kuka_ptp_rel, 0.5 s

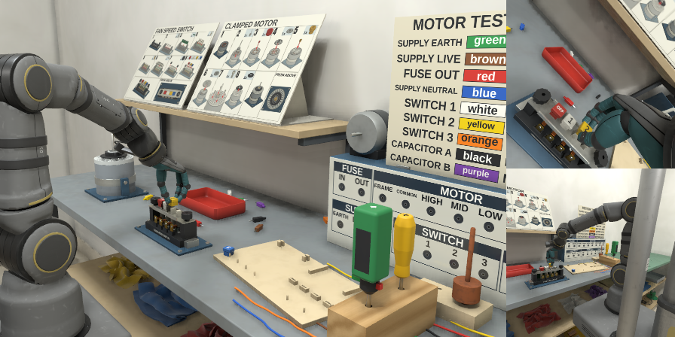R joints -14 -6 19 122 -30 35 53, 418 179 104, 0 0 -100, 100 0 0, 12, tips 12 28 105, 19 53 105, 6 53 105. Torso joints 413. Base. Camera -135 -810 442, 61 76 -23, 78 -63 0

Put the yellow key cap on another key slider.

PTP_REL {A1 0.34, A2 0.87, A3 0.64, A4 1.88, A5 -3.08, A6 -2.46, A7 2.84}
GRIP(0.0)
